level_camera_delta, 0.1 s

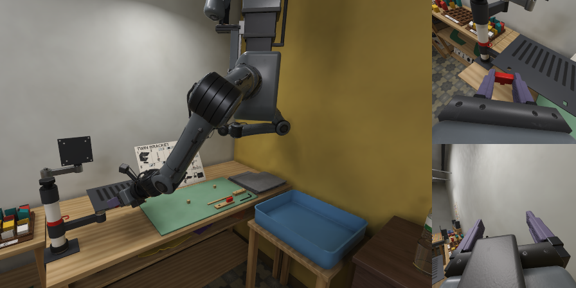R -135 182 1350, -91 -39 11, 14 -6 99, 94. L -346 410 708, -77 52 36, 43 1 90, 39. Base. Camera 1394, 1 26 97, 100 -2 0

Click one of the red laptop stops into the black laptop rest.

R500500500 L481498495504517506461 B500500500
